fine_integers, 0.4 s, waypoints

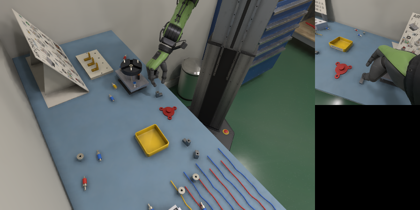R 354 -234 92, 19 27 -94, 84 -55 1, 15, tips 15 26 124, 15 68 126, 6 44 74, -10 40 66. Base. Camera 1006 31 758, -60 -24 -76, -43 90 6
35448,-23443,9205,-25987,-14057,-4595,1496,1477,2555,12408,1540,6750,12559,621,4352,7421,-998,4036,6580,0,0,0

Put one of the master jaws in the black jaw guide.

35447,-23492,3225,-25967,-14060,-4595,1493,1485,2541,12410,1524,6792,12563,612,4346,7354,-997,4036,6591,1,-1,0
